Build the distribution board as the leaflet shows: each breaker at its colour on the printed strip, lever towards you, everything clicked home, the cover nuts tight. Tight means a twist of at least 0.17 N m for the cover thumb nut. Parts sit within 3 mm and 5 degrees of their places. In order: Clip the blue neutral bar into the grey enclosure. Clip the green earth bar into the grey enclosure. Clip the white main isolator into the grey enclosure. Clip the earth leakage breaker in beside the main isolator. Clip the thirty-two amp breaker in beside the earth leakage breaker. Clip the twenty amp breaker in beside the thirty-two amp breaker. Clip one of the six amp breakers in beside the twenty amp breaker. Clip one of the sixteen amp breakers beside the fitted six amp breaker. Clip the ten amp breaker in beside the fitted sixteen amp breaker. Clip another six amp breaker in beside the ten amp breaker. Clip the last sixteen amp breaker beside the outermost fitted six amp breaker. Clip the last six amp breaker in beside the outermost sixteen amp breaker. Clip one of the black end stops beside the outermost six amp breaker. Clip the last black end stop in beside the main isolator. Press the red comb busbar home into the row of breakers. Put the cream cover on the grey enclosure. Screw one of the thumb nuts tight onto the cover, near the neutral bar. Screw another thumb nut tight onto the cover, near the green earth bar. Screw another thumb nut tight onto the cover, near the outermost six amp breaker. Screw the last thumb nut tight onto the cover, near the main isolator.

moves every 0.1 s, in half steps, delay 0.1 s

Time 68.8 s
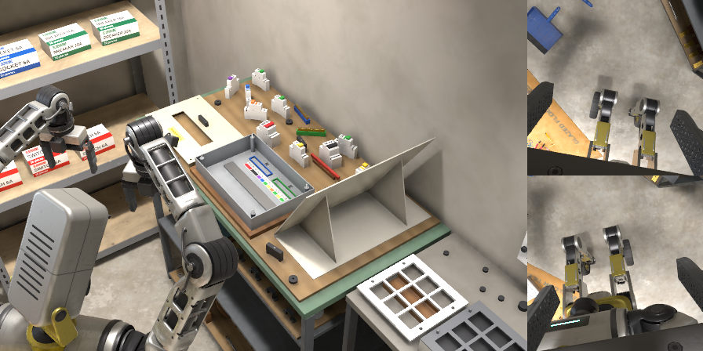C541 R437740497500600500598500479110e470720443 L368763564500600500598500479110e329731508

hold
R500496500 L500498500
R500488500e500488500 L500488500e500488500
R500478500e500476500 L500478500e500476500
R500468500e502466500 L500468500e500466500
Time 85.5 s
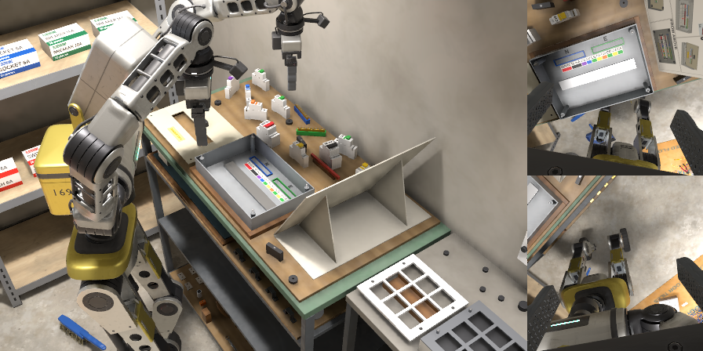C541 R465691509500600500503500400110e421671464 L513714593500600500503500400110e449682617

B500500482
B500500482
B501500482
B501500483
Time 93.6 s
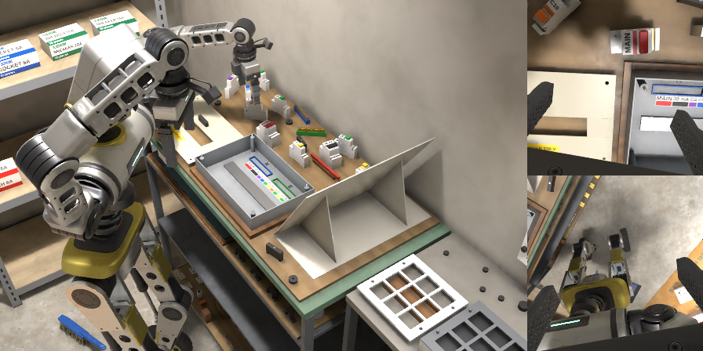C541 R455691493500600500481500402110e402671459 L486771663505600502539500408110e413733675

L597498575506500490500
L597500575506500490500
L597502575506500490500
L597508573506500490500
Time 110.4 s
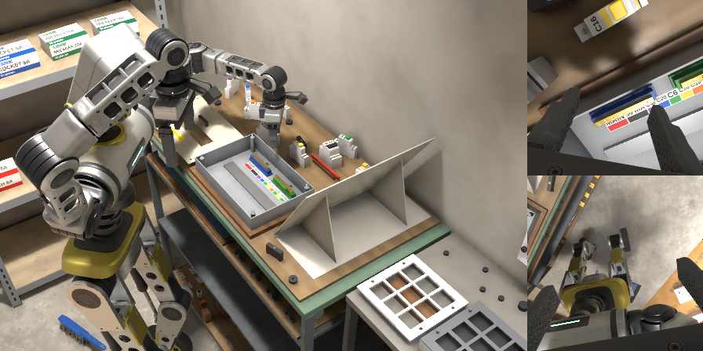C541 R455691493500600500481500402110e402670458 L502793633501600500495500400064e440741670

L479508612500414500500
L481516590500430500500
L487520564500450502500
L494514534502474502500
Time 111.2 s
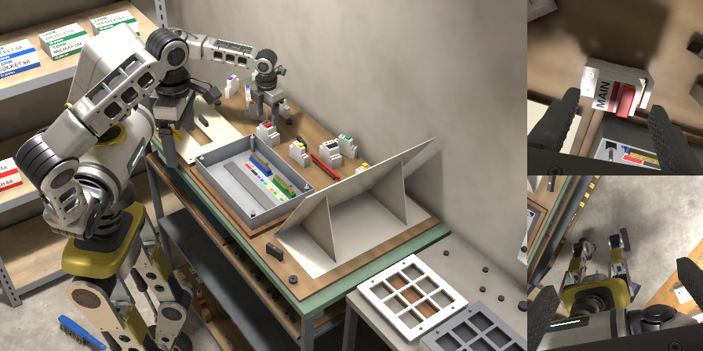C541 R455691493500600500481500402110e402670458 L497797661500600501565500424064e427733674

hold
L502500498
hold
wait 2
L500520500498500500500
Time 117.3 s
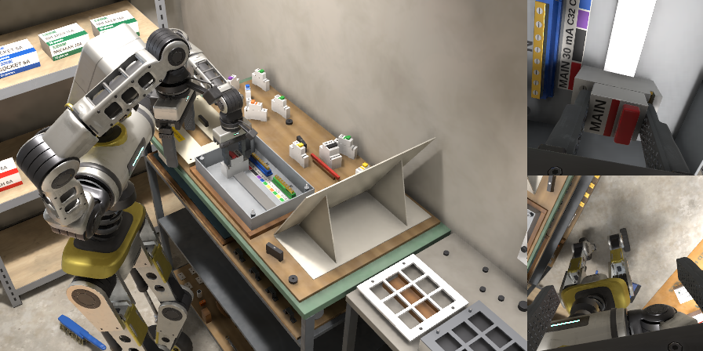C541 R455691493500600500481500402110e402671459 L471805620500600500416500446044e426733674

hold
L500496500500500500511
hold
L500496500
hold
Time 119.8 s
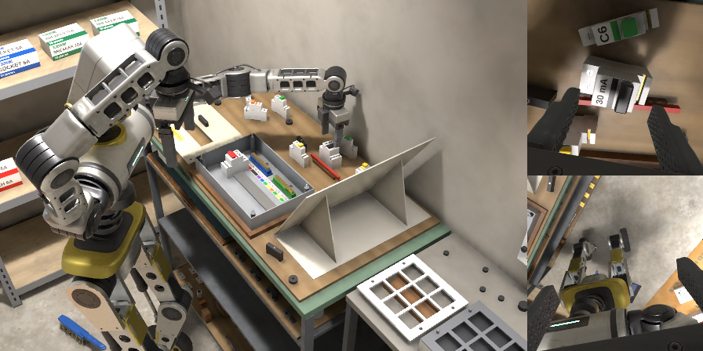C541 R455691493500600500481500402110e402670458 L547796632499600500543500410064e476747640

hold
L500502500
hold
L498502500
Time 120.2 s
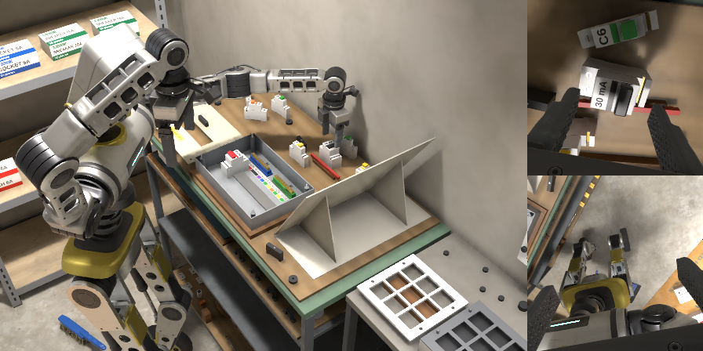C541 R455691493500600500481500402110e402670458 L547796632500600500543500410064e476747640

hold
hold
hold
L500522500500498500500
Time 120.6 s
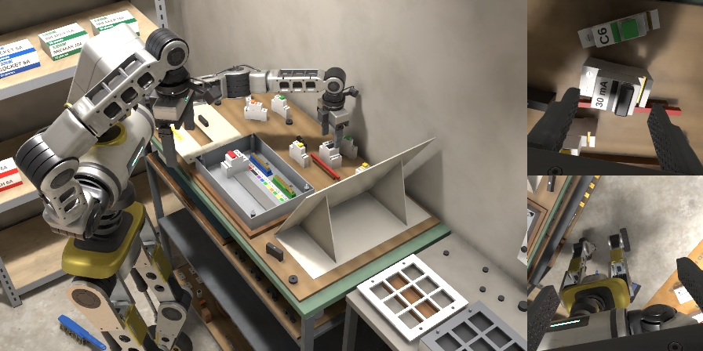C541 R455691493500600500481500402110e402670458 L547797632500600500543500410064e475747640

L500542500
L500546500
L500538500
L500522500500500498500
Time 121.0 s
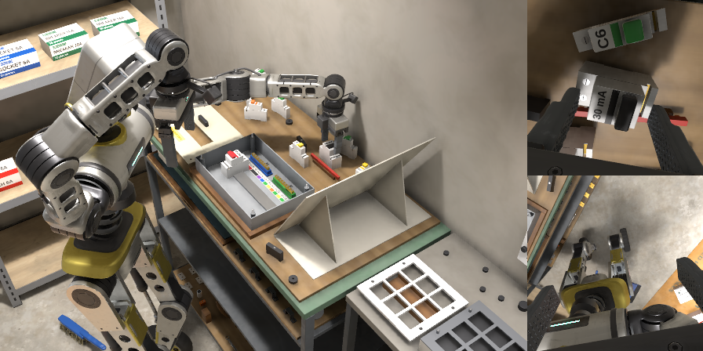C541 R455691493500600500481500402110e402670458 L547804632500600500544500410064e475750640

L500508500
hold
L500500500500500500490
hold
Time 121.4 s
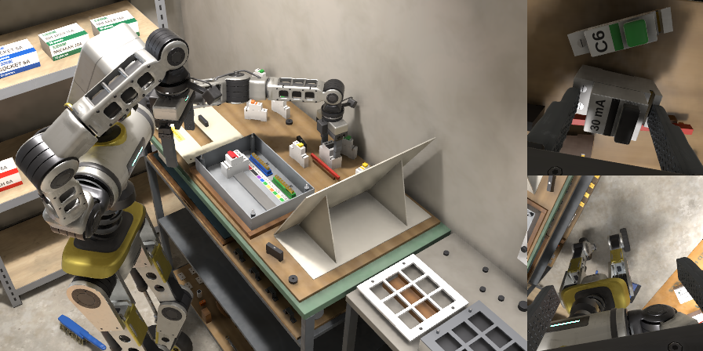C541 R455691493500600500481500402110e402670458 L547807632500600500544500410064e475752640

hold
hold
L500500500500500500460
L500500500500500500460
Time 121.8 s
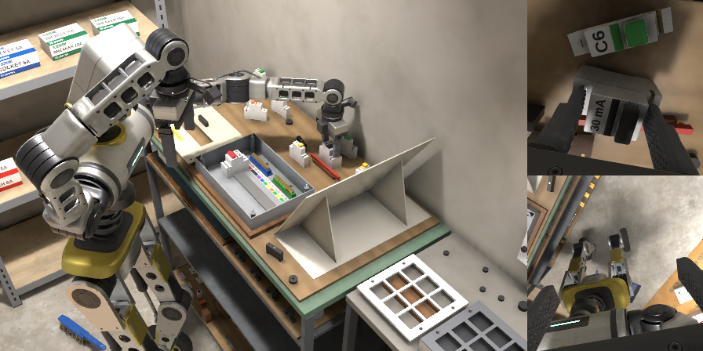C541 R455691493500600500481500402110e402670458 L547807632500600500544500410054e475752640

L500500500500500500490
L500500500502500500490
L500500500500500500490
L500500500500500500500
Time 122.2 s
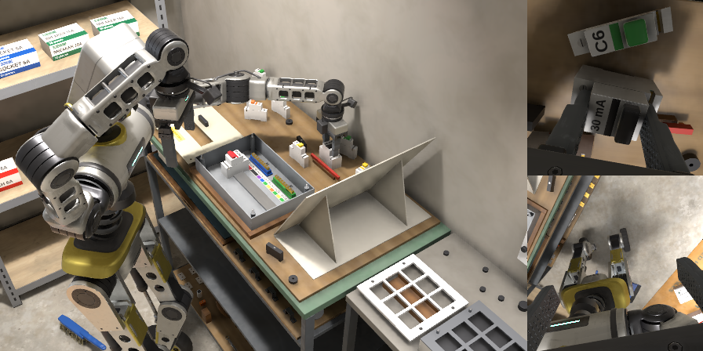C541 R455691493500600500481500402110e402670458 L547807632501600500544500410044e475752640

hold
hold
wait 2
L502498502
hold
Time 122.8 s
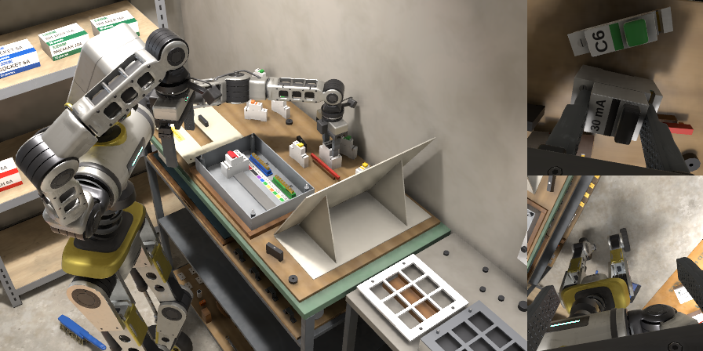C541 R455691493500600500481500402110e402670458 L547807632500600500544500410044e475752640

L500498500
hold
hold
L500470500
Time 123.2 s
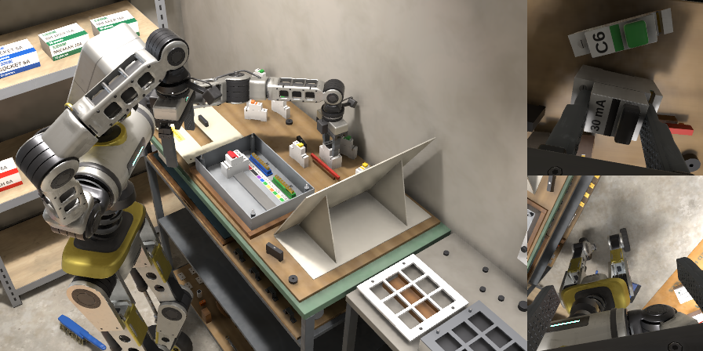C541 R455691493500600500481500402110e402670458 L547806632500600500544500410044e475752640

L498440498500502500500
L488416496500508500500
L470408492500516500500
L442418483500534500500e466476550
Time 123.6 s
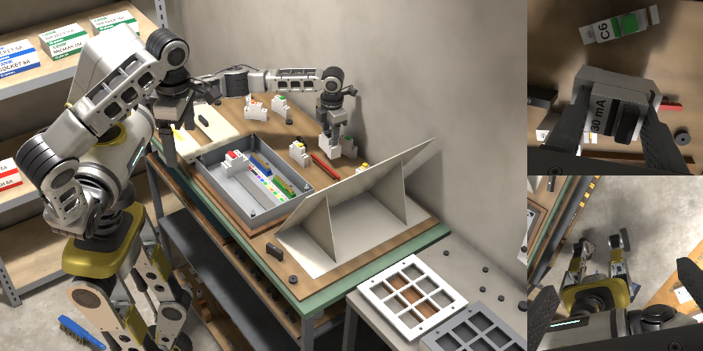C541 R455691493500600500481500402110e402670458 L545793631501600500540500408044e474748642

L416436475500550500500e453480562
L396464471500562502500
L384486467500568502500
L380498465500570502500
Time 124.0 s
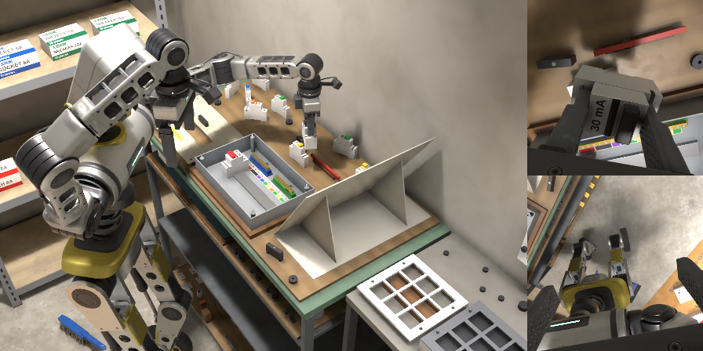C541 R455691493500600500481500402110e402670458 L526781626501600501502501400044e464744655

L380500463498570502500
L380502463498572504500
L382504463500572504500
L386516465500568502500
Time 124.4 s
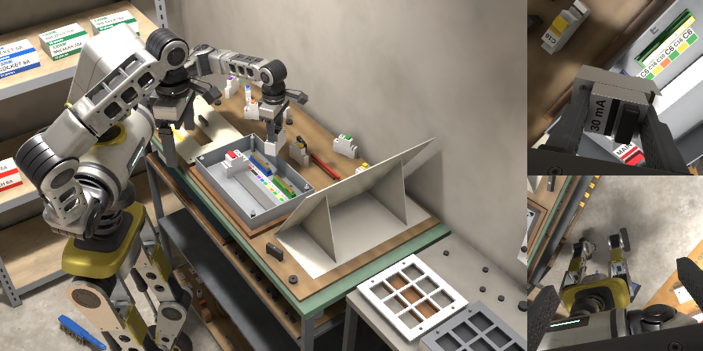C541 R455691493500600500481500402110e402670458 L500781618501600500451501413044e450742666

L394532469498562502500
L418552475498548502500
L446568482500534502500
L470570490500518502500
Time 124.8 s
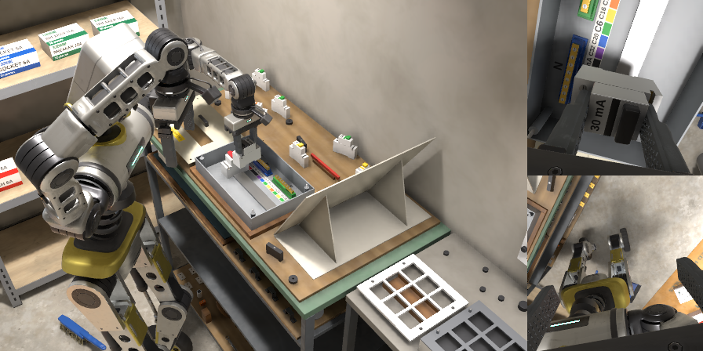C541 R455691493500600500481500402110e402670458 L480790612501600500420501440044e438739671

L486560496498508500500
L494534498
L498510500
hold
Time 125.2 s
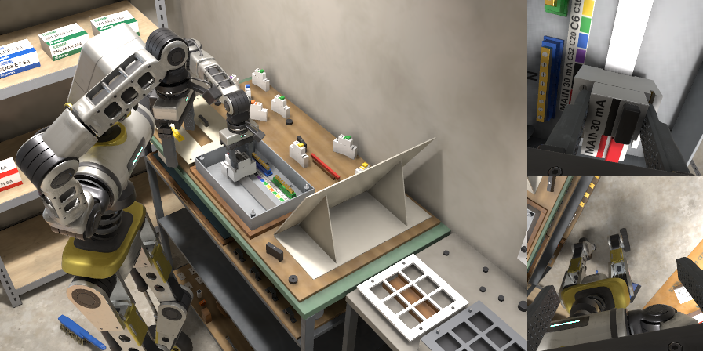C541 R455691494500600500481500402110e402670458 L477800611501600499416500445044e436740672

hold
L496508504502500502500
L494516508502502502500
L496520506
L498522504
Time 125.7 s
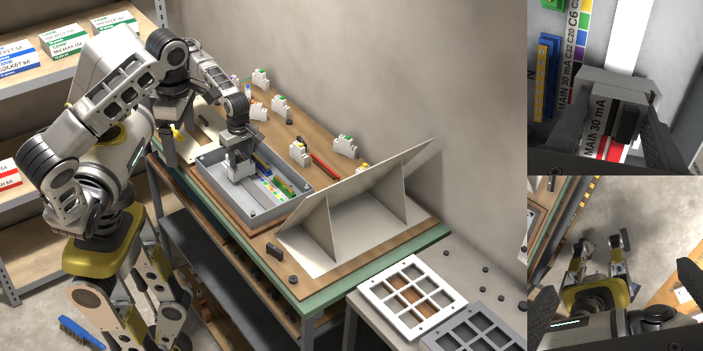C541 R455691493500600500481500402110e402670458 L476802612500600500416500446044e436740672

L500524500
L500526500
L500528500
hold
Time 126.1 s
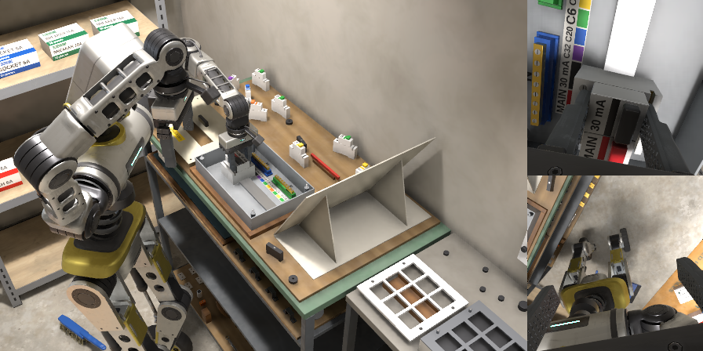C541 R454691493500600500481500402110e402670458 L476805613500600501416501446044e436740672

hold
hold
L500510500
L500498500
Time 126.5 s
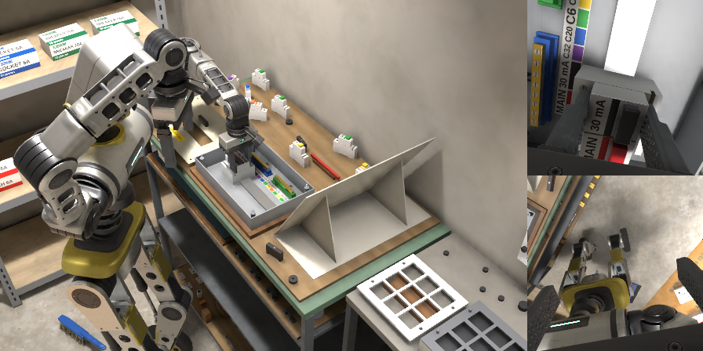C541 R455691493500600500481500402110e402670458 L476805613500600500416500446044e436740672

L500494500
hold
hold
hold
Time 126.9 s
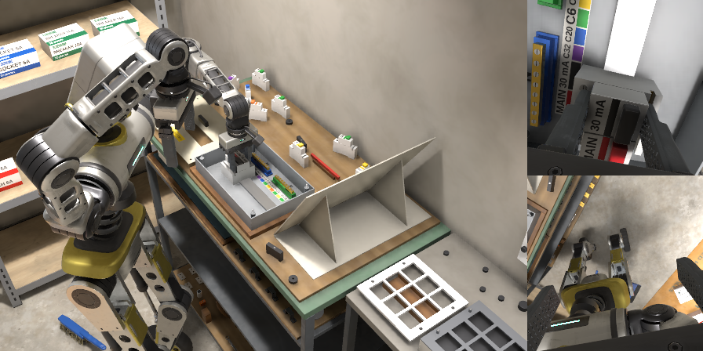C541 R455691493500600500481500402110e402670459 L476805613500600500416500446044e436740672

L500496500500500500511
hold
L500496500
hold
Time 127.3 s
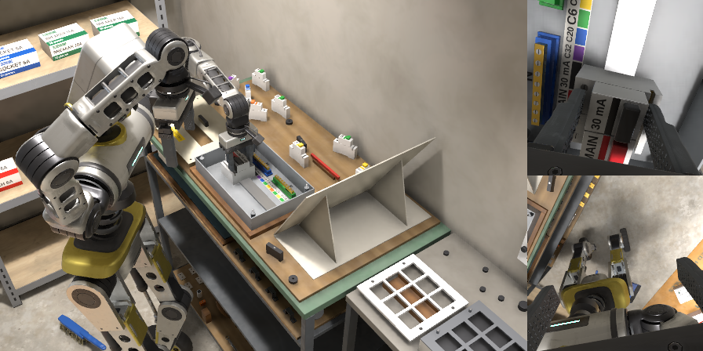C541 R455691493500600500481500402110e402670459 L476804613500600500416500446055e436740672

L500496500
L500474502
L498448508
L496434534500496502500
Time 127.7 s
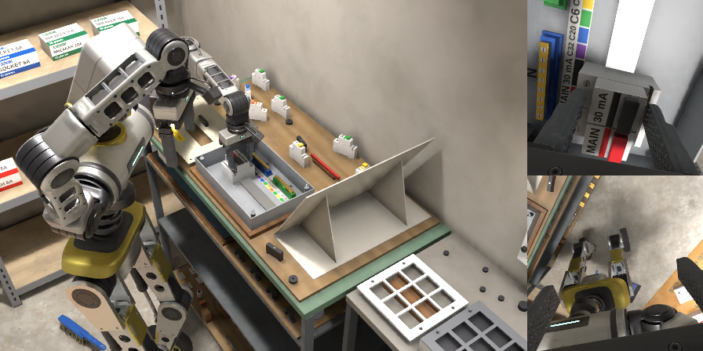C541 R455691493500600500481500402110e402670458 L476800613500600500416500446055e435739672

L495436564500490502509
L491460594500488500500e410452513
L489486614500486500500
L489498622500484500500
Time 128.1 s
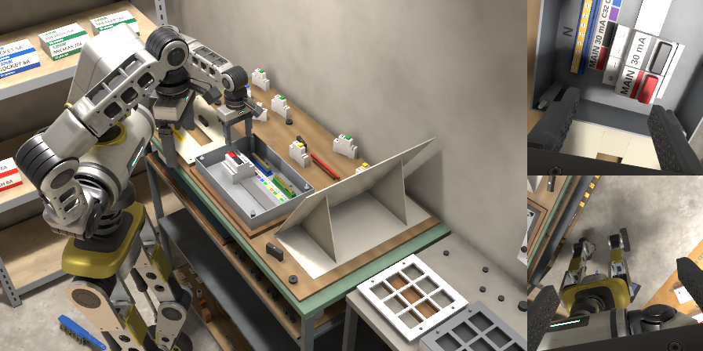C541 R455691493500600500481500402110e402670458 L474789629500600500420500440064e422730675

L489500624500484500500
L489500624502484500500
L489502624502484500500e452488492
L489502624500484500500
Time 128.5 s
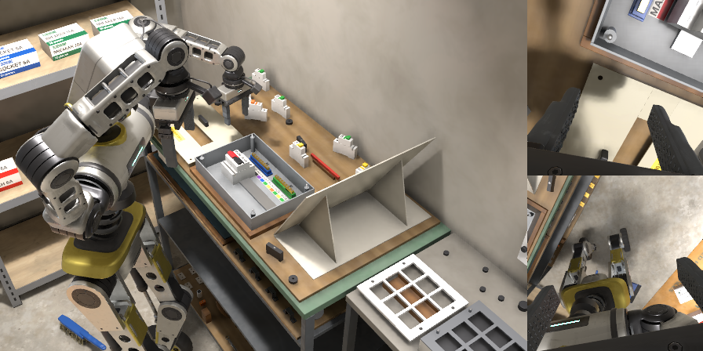C541 R455691493500600500481500402110e402670458 L472789656500600500428500430064e404722673

L489500624500484500500
L489500624502484500500
L489500624502484500500
L489500624502484500500
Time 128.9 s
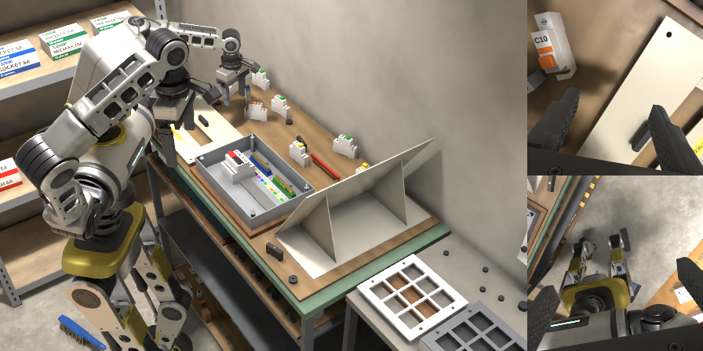C541 R455691493500600500481500402110e402670458 L470789684500600500437500422064e400721672

L491500622502484500500
L491502622502484500500
L491502620500486500500
L493508608500486502500
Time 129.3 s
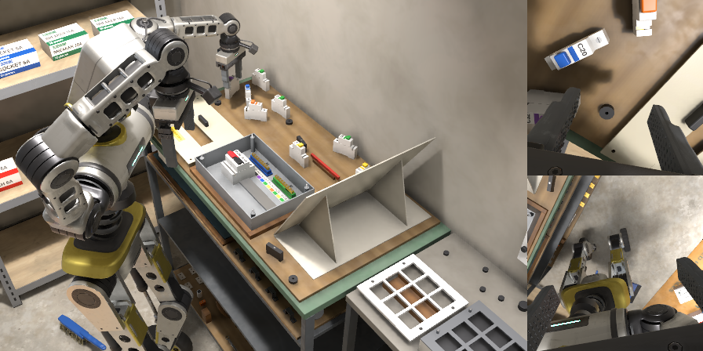C541 R455691493500600500481500402110e402670458 L467789711500600500447500415064e405723674

L495512596502488500500
L497522580502490500500
L499534558502492500500
L500536534
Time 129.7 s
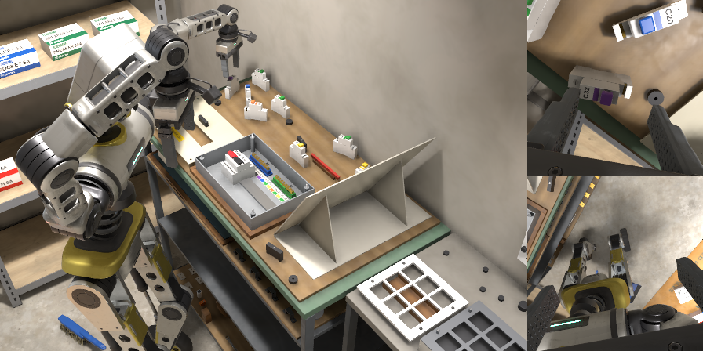C541 R455691493500600500481500402110e402670458 L465793731500600499455499411064e419730675

L502520514
hold
hold
hold
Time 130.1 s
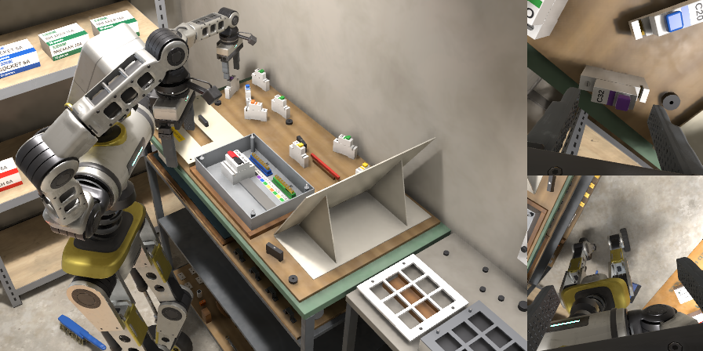C541 R455691493500600500481500402110e402670458 L465796734500600500456500410064e425734674

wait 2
L500502500
hold
L502502500
hold
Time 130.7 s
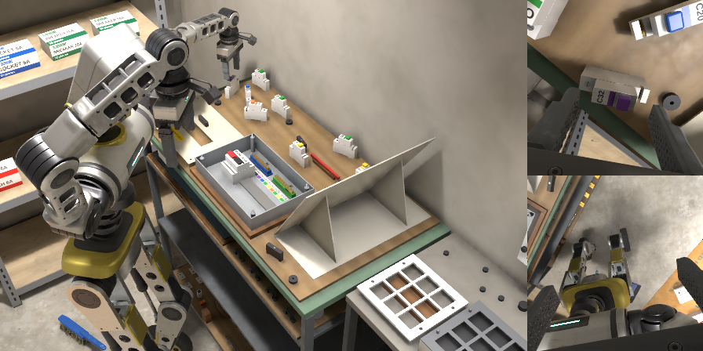C541 R455691493500600500481500402110e402670458 L465797734500600500456500410064e425734674

hold
L500520500
L500540502
L500546502
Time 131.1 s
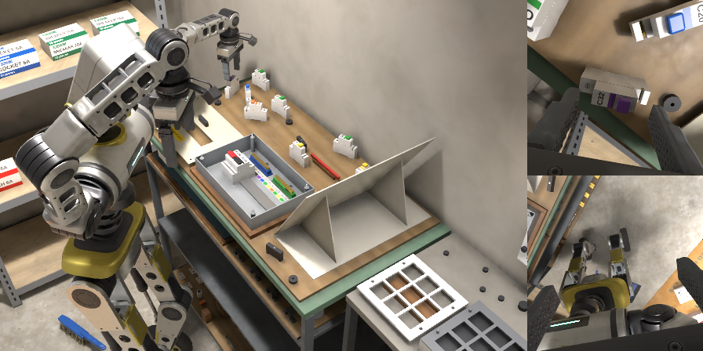C541 R455691493500600500481500402110e402670459 L465798734500600500456500410064e426734674

L500540500
L500522500
hold
L500500500
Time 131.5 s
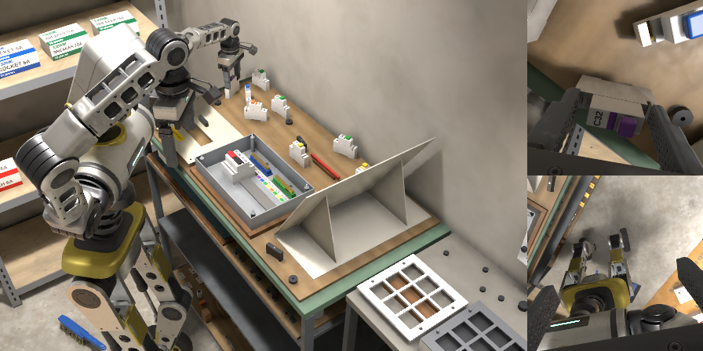C541 R455691493500600500481500402110e402670458 L466806734500600500456500410064e428737674

L500500500500498502490
hold
L500500500500500500500
hold
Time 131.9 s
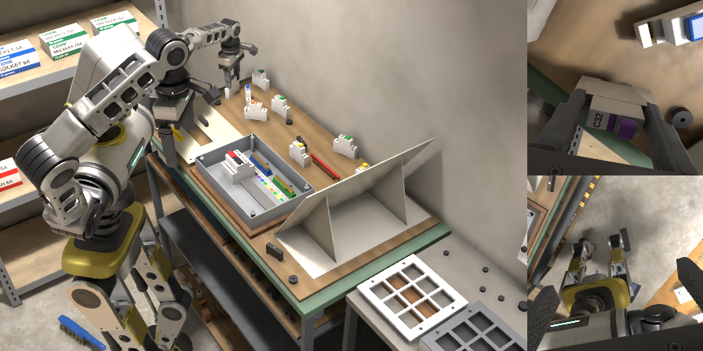C541 R455691493500600500481500402110e402670458 L466806734499600500456500410054e429737674

hold
L500500500500500500460
L500500500500500500460
L500500500500500500490
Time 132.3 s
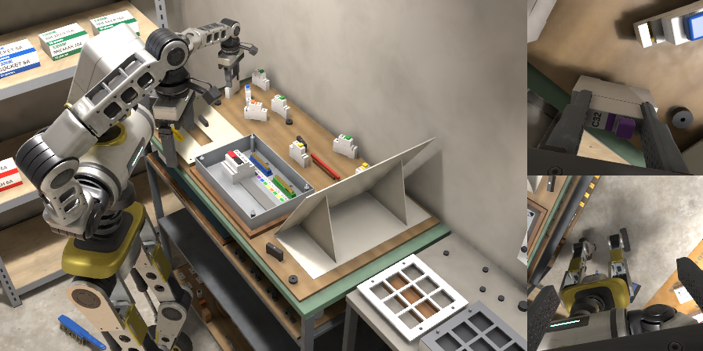C541 R455691493500600500481500402110e402670458 L466806734500600500456500410044e429737674

L500500500500500500490
L500500500500500500490
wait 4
L500472500
L500440498
L500414492
L502402482498502500500
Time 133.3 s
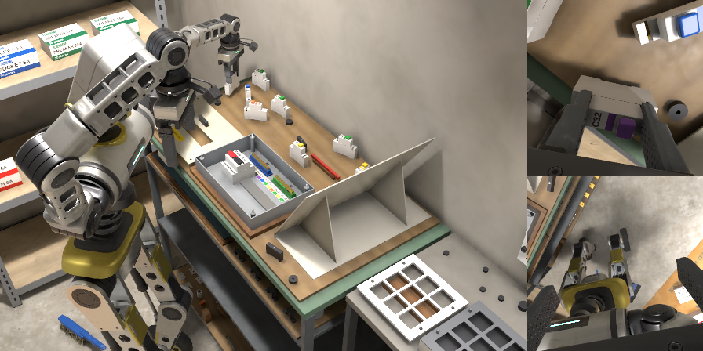C541 R455691494500600500481500402110e402670459 L466800734499600500456500410044e427735674

L506406456498506500500
L509422428500508500500
L511450404500512500500e426474499
L513476386498514498500
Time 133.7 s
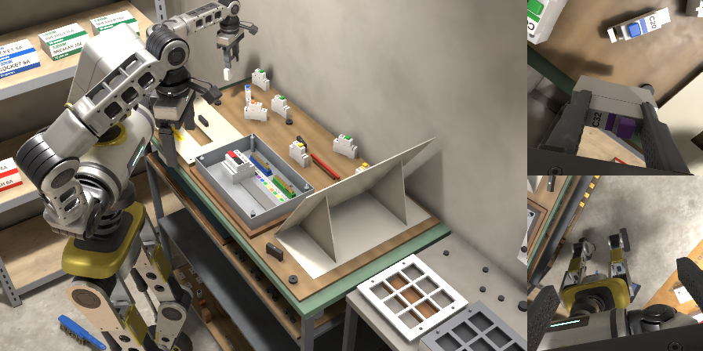C541 R455691494500600500481500402110e402670459 L467781725499600501453500412044e415728675

L515494378498514500500
L515502372498514500500
L517502370496516500500
L517502370496516500500
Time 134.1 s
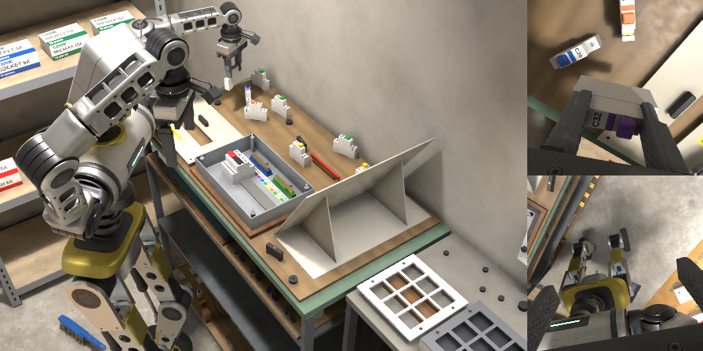C541 R455691494500600500481500402110e402670459 L470777699500600501444501417044e402724673

L517502372498516500500
L515504372498516500500
L517502370496514500500
L517502370496514502500e540516508
